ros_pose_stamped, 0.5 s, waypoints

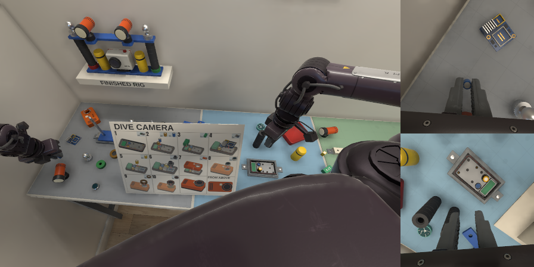R 305 -403 151, -1 0 -100, -26 97 0, 22. L 661 359 47, 30 0 -96, -1 -100 0, 11. Base. Camera 120 -31 715, 49 -23 -84, -43 -90 0
right_pose: {position: {x: 0.3046, y: -0.4025, z: 0.1511}, orientation: {x: 0.129, y: -0.992, z: 0.002, w: 0.003}}
right_gripper: {position: 0.0215}
left_pose: {position: {x: 0.6610, y: 0.3589, z: 0.0468}, orientation: {x: 0.989, y: -0.004, z: 0.149, w: 0.002}}
left_gripper: {position: 0.0105}
base: {forward: 0.0000, left: 0.0000, turn_left: 0.000}

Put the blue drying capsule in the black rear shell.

right_pose: {position: {x: 0.3046, y: -0.4023, z: 0.1513}, orientation: {x: 0.128, y: -0.992, z: 0.001, w: 0.003}}
left_pose: {position: {x: 0.6175, y: 0.2910, z: 0.1668}, orientation: {x: 0.988, y: -0.049, z: 0.146, w: 0.004}}
left_gripper: {position: 0.0056}
base: {forward: -0.0002, left: -0.0005, turn_left: 0.000}
